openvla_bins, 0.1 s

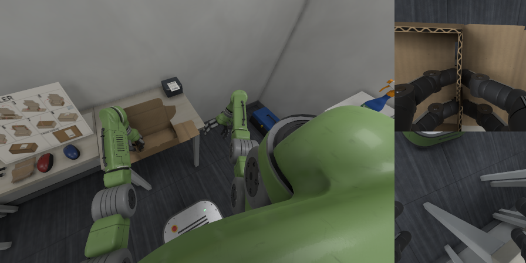R 106 13 841, -41 71 57, -89 -18 -42, 117, tips 18 -67 147, 18 65 147, -18 65 147, -18 -64 147. L -326 83 743, 0 55 83, -90 37 -24, 0, tips 18 5 145, 18 -8 145, -18 -6 144, -18 7 144. Base. Camera 1469, 0 -56 -83

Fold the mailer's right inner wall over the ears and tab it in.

123 135 136 124 122 131 226 128 128 128 128 128 128 128 128 128 128 128 128 128 128 128 128 128 128 0 128 128 128 128 128 128 128 128 128 128 128 128 128 128 128
